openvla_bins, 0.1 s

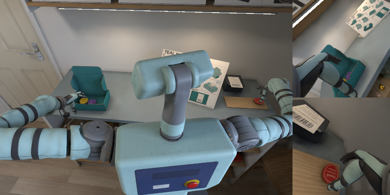R 744 -5 1064, 1 71 71, 54 -60 59, 69, tips 13 -2 105, 18 80 105, 4 81 106. L -356 37 887, 13 46 88, -35 85 -39, 81, tips 12 11 103, 18 -89 104, 3 -90 105. Base. Camera 820, -1 -71 -71

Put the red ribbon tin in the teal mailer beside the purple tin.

128 131 131 128 128 128 220 128 128 128 128 128 128 128 128 128 128 128 128 128 128 128 255 128 128 128 128 128 128 128 128 128 128 128 128
